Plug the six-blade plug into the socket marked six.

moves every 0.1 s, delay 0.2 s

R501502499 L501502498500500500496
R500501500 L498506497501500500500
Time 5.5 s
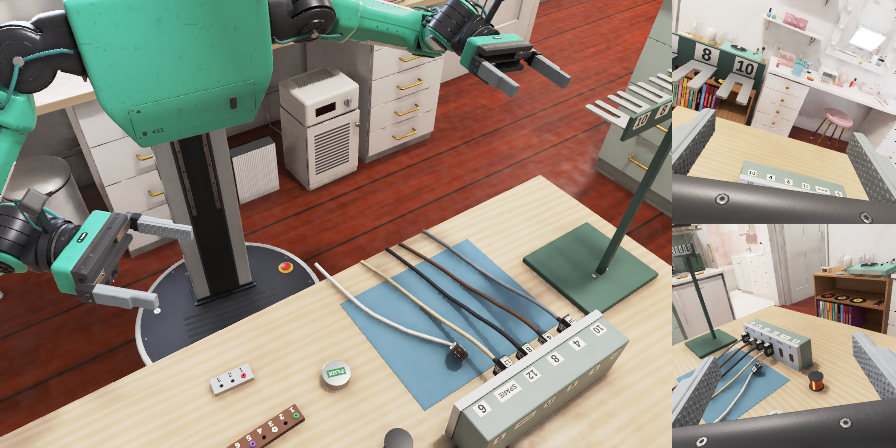C544 R448629363599507484485495401110e327679402 L580607437550506414415483449110e557646564

R501501499 L496514491502500499492
R503502497 L493523482504499498500
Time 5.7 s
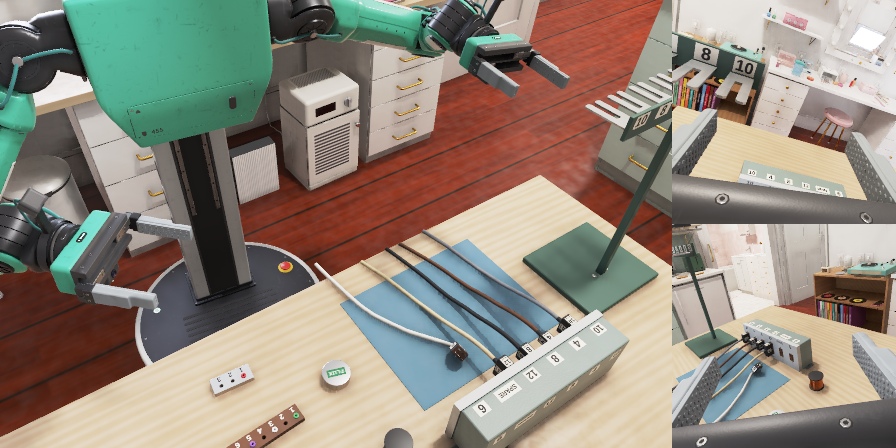C544 R448628363599506484485495401110e327679403 L579607437550507414415483449106e556646564

L490532477506499498492
L487537474507499498500
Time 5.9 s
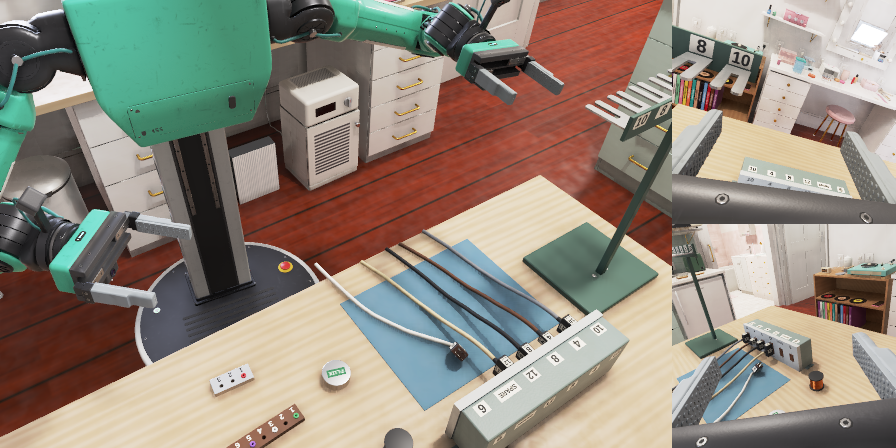C544 R448628363599506484485495401110e327679403 L578610435551508414415485449099e557646564

L484541472508499498491
L483541472508500498500e516490481
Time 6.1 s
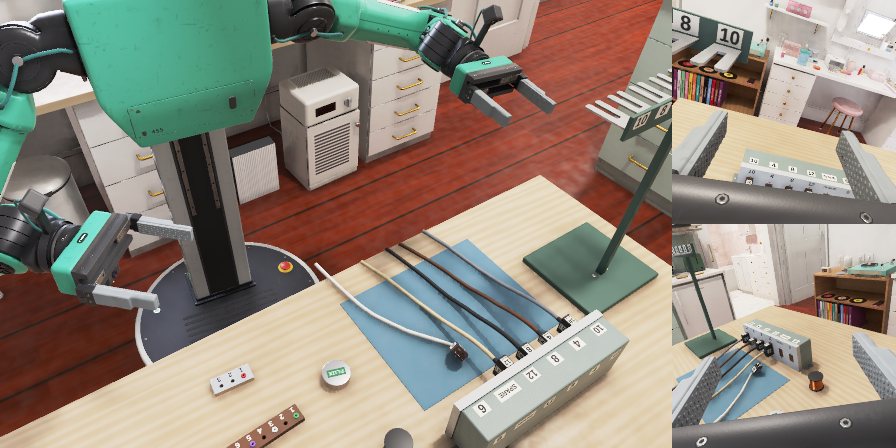C544 R449628363599507484485495401110e327679402 L575620428552512415416491447091e562644559

L484539474508500497500e514496478
L485539476509499497492e509511476
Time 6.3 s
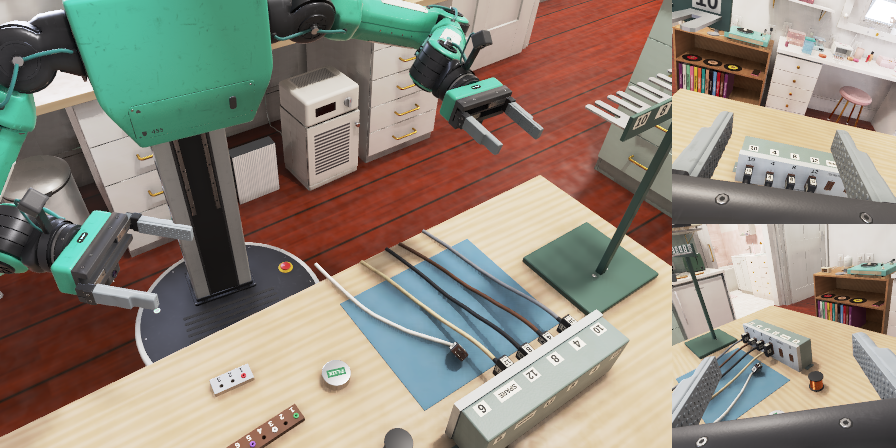C544 R448628363599507484485495401110e327679402 L571628422553516417416496446082e567640553

L485541475509499498500e499532471
L484544472510500497491e492542468
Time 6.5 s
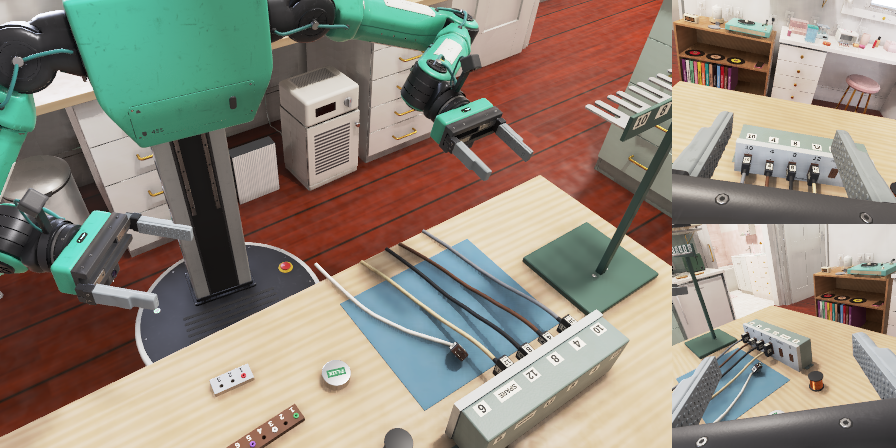C544 R448629363599507484485495401110e327679402 L569634419554518418416500445075e568640550

L484545473511500496500
L485545474511499496490
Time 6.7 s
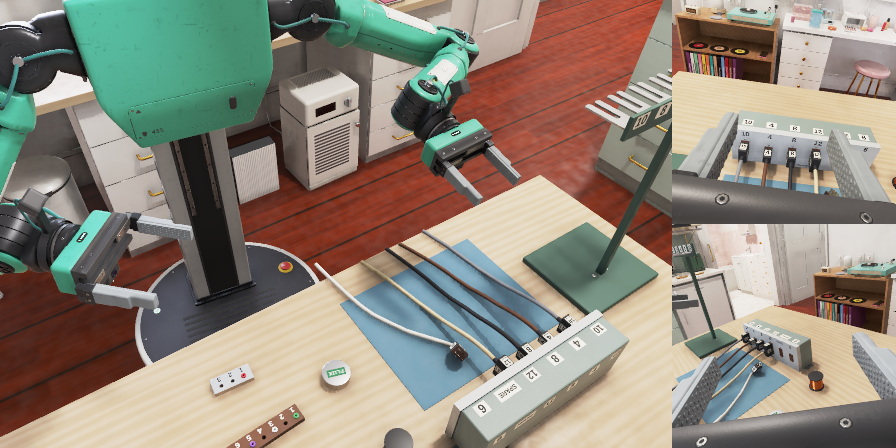C544 R448629363599507484485495401110e327679402 L565643413555523420417506445066e568649542

L485545474512499496500
L485545475513499496491
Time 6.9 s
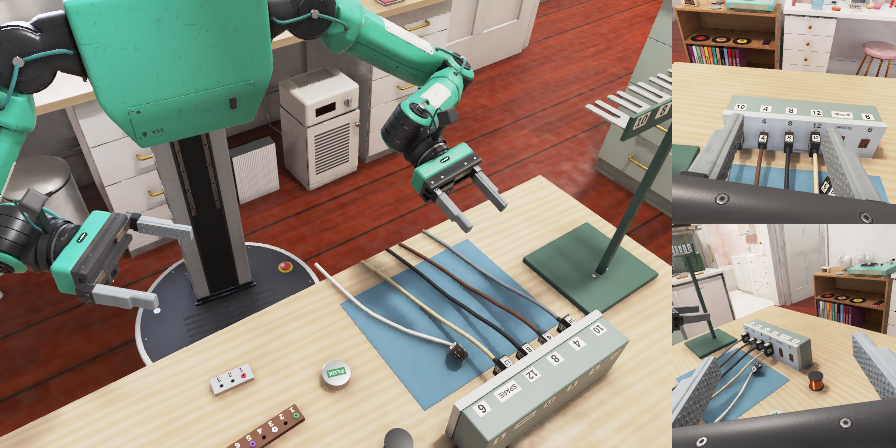C544 R448628363599507484485495401110e327679402 L560655406557529423418515445055e564663529

L485546476513499495500
L486546476514499495490
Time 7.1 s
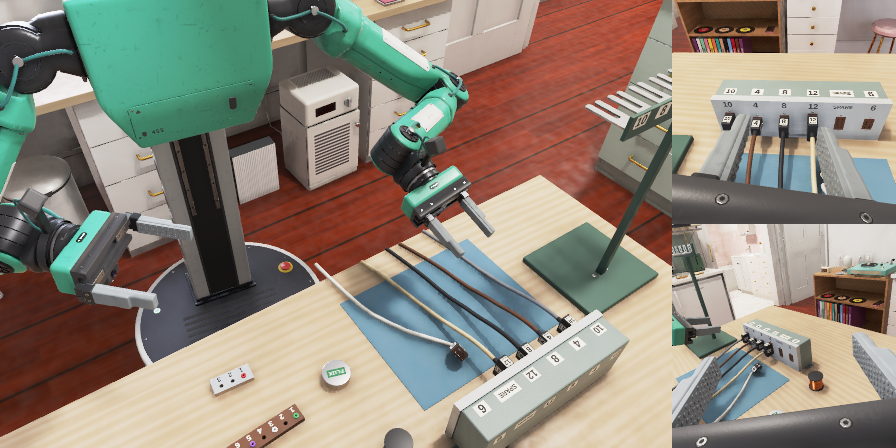C544 R448628363599507484484495401110e327679403 L557665400559534427419523446046e561669521

L487546477514498495500e481522471
L488543479513498495493e481519474
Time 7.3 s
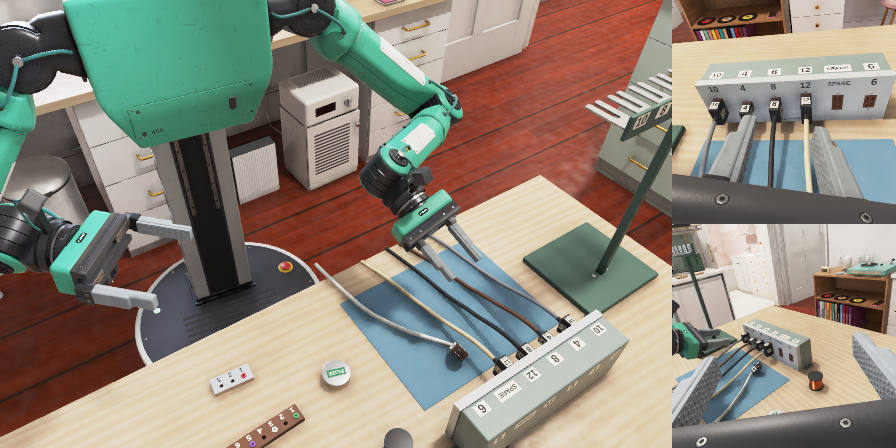C544 R448628363599507484485495401110e327679403 L553675395561539431421533448036e557675514

L489539482512499496500e484515478
L491532485510499497500
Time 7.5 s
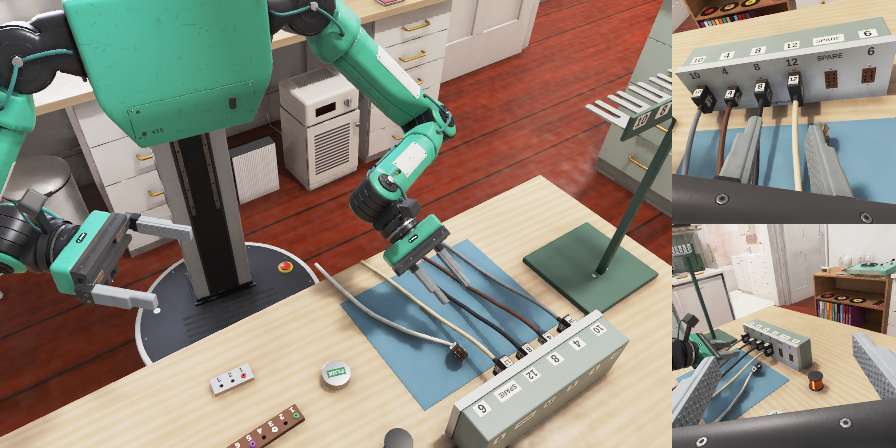C544 R448628363599507484485495401110e327679403 L550684390564543437423541450029e552679507

L494523489508499498500
L496515493505500499500
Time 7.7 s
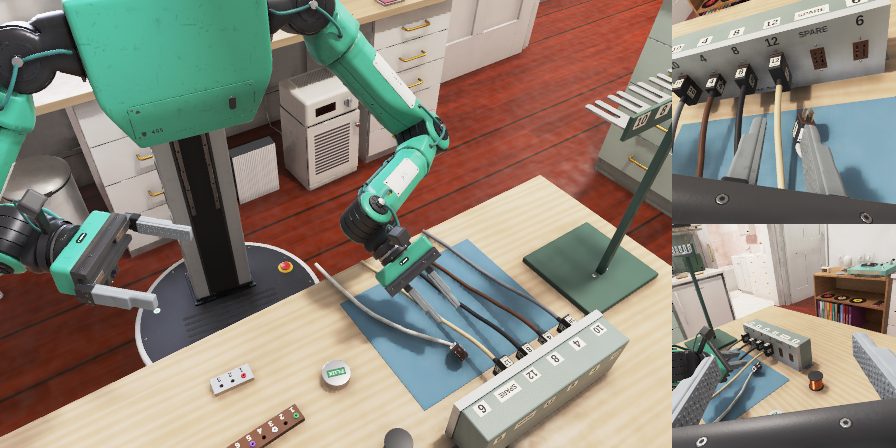C544 R448629363599507484485495401110e327679403 L548691387566546441425547453029e549682502

L499508497
L501504499500500500497
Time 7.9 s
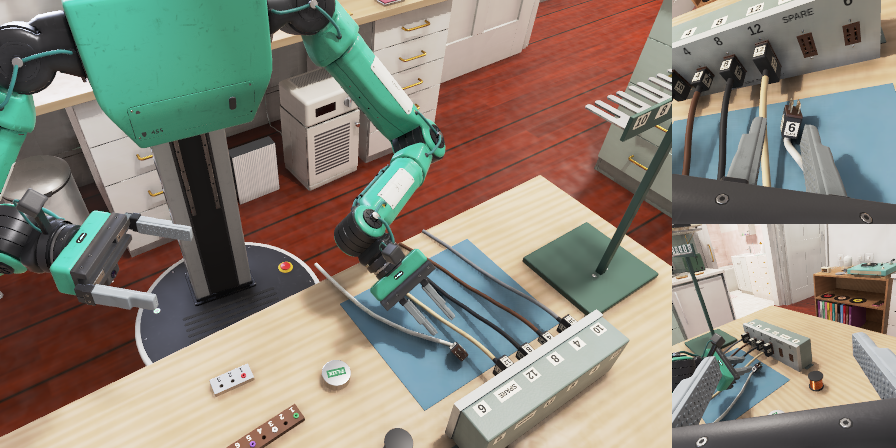C544 R448629363599507484485495401110e327679403 L547694385567548443426550455029e547683499

L501502500500500500500
hold
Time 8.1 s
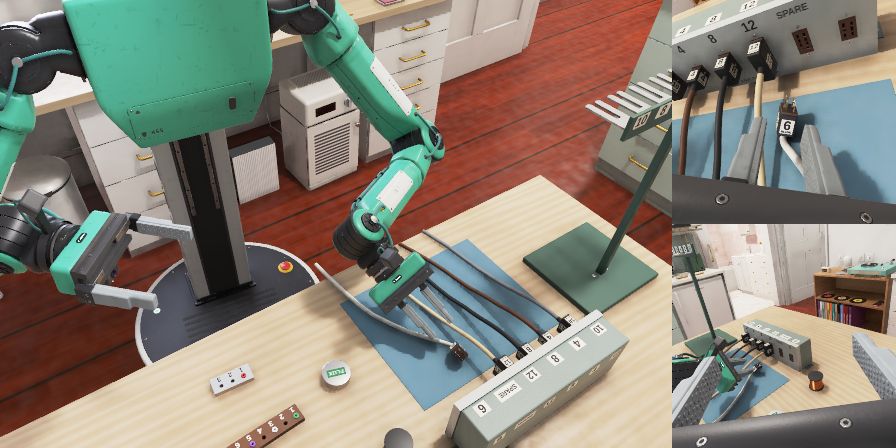C544 R448628363599507484485495401110e327679403 L547695385567548443426550455026e547683499

L501502499
hold
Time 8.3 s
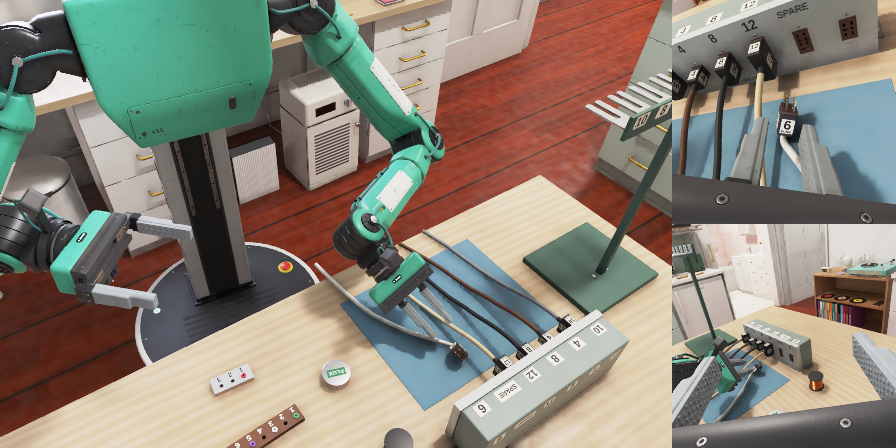C544 R448628363599506484485495401110e327679403 L547695385567548443426550455026e547683499

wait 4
L503503499
hold
L502503499
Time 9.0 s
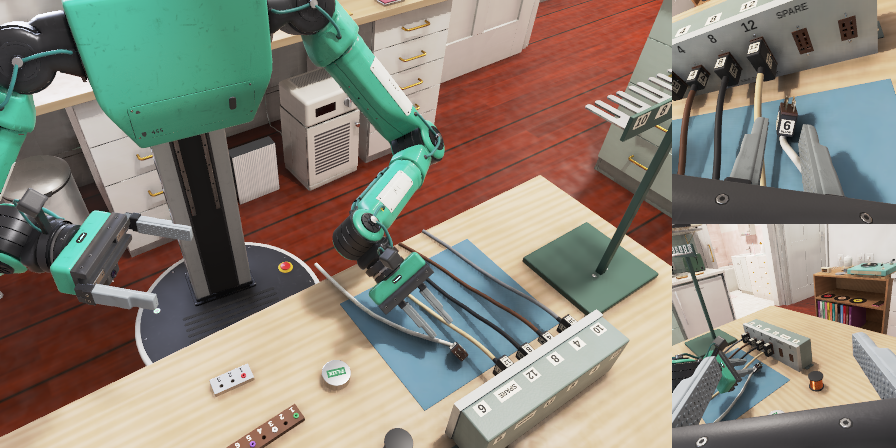C544 R448628363599507484485495401110e327679403 L547695385567548443426550455026e547683499

hold
hold
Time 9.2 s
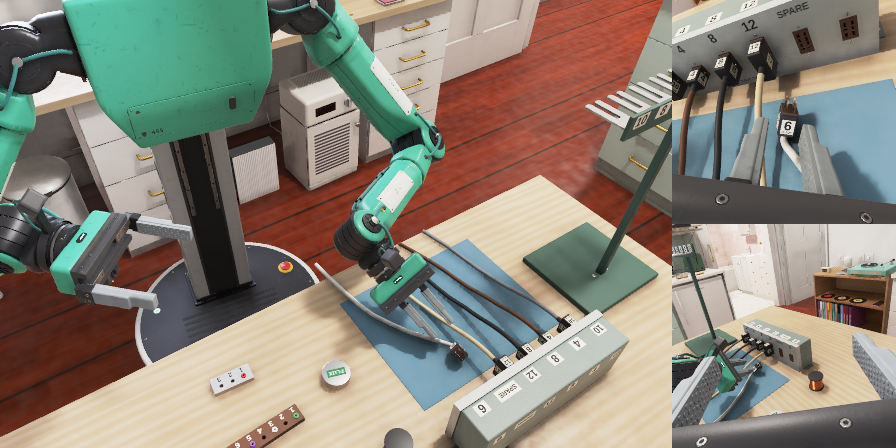C544 R448628363599507484485495401110e327679403 L547695385567548443426550455026e547683499

L505508497499501501500
L510514494
L512517492499501500500
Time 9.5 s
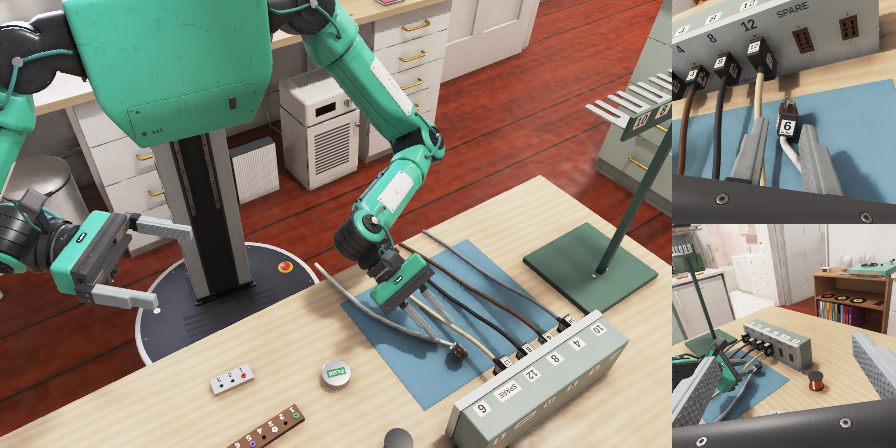C544 R448628363599506484485495401110e327679403 L547695385567548443426550455026e548683500

L512516491498502500500
L511513492
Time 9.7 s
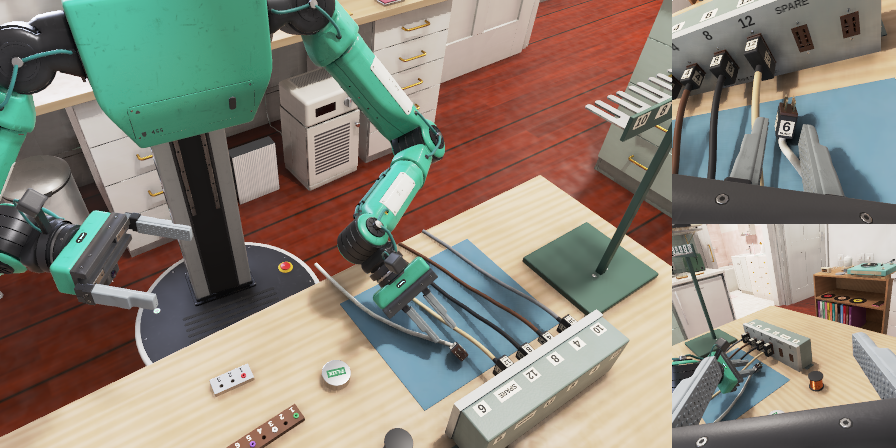C544 R448628363599507484485495401110e327679403 L550699383566548442425549455026e548683500

L510510492
L509509492
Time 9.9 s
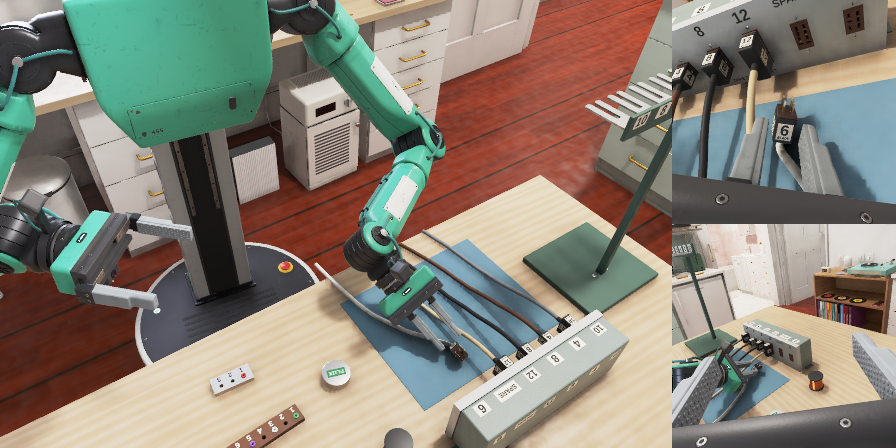C544 R448629363599507484485495401110e327679403 L552701382565547440425549456026e548683500

L508508493
L506505495
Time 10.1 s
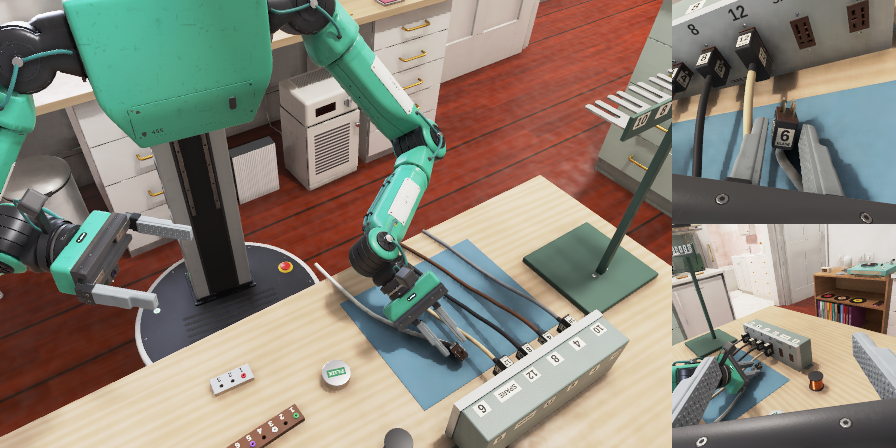C544 R448628363599507484485495401110e327679403 L554703380565547440425549456026e548683499

hold
hold
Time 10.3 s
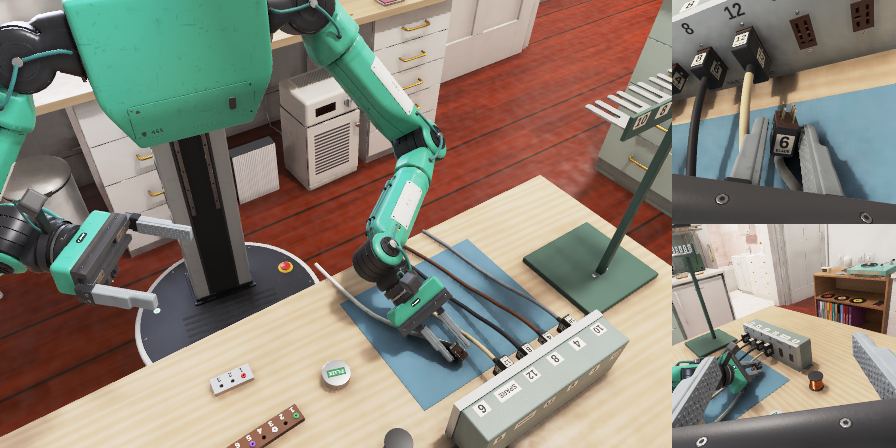C544 R448628363599506484485495401110e327679403 L555704379565547440425548456026e548682498

L502503499500500500474
hold
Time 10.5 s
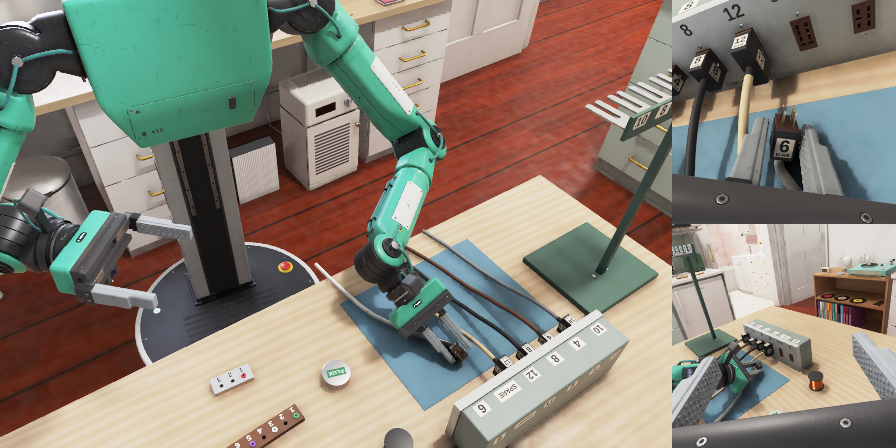C544 R448628363599507484485495401110e327679403 L555704379565547440424548456026e548682498

hold
hold
